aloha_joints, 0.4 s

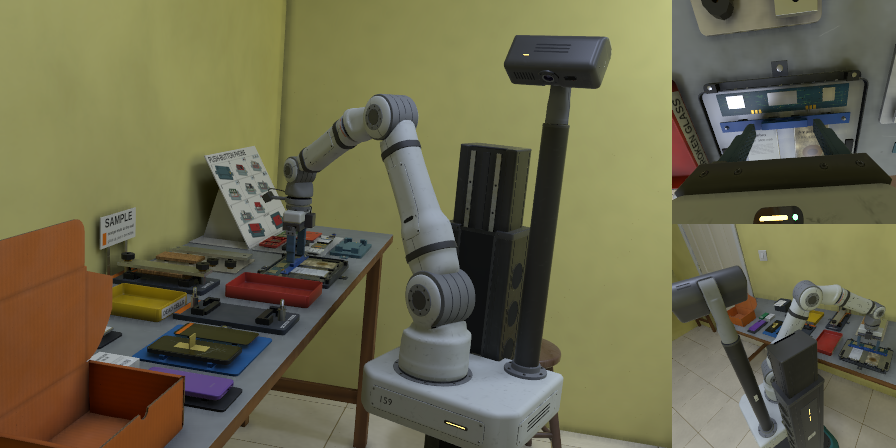R joints 108 24 97 0 59 -39, -104 -507 49, -1 0 -100, -93 -37 0, 82. Torso joints 294. Base. Camera 1366 634 502, -81 -56 -19, -58 81 7
[1.880, 0.422, 1.699, -0.008, 1.023, -0.686, 0.75, 0.294, 0.000, 0.000, 0.000]

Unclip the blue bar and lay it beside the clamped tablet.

[1.880, 0.437, 1.714, -0.008, 0.992, -0.686, 0.75, 0.294, 0.000, 0.000, 0.000]
